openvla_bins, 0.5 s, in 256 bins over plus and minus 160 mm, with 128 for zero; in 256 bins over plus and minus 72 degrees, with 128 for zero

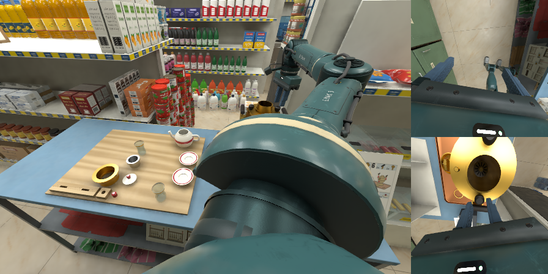R 333 -159 698, 1 78 62, -20 -61 77, 31. L -545 334 -22, 0 79 62, 45 -55 70, 110. Base. Head -63 38. Camera 1382, 0 -79 -62

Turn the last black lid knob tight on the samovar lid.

128 142 140 128 108 112 71 128 128 128 128 128 128 255 128 128 128 128 128
